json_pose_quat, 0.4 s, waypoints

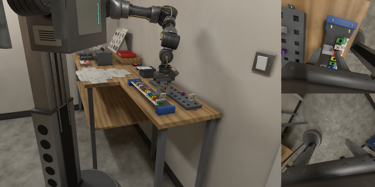R 329 -560 447, 0 0 -100, 0 -100 0, 110. L 452 199 84, 0 0 -100, -82 -58 0, 47. Base. Camera 558 -823 479, -21 91 -37, 97 24 3
{"right": {"position": [0.329, -0.560, 0.447], "rotation": [0.000, -1.000, 0.000, 0.000], "gripper": 0.110}, "left": {"position": [0.452, 0.199, 0.084], "rotation": [0.000, 0.888, -0.459, 0.000], "gripper": 0.047}, "base": [0.000, 0.000, 0.000]}

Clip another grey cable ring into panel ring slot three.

{"left": {"position": [0.484, 0.215, 0.102]}}
